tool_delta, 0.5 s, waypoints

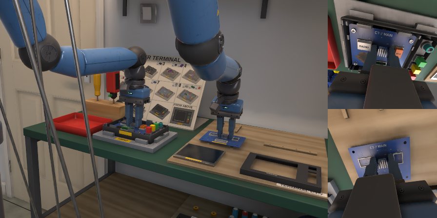R 227 321 957, 9 98 19, 90 0 -43, 27. L -91 303 978, 0 100 0, 89 0 -46, 27. Base. Camera 357, 1 25 97, 100 -4 0

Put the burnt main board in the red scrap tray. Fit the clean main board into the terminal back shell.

R500500500500500500473 L500500499500500500473 B500500500
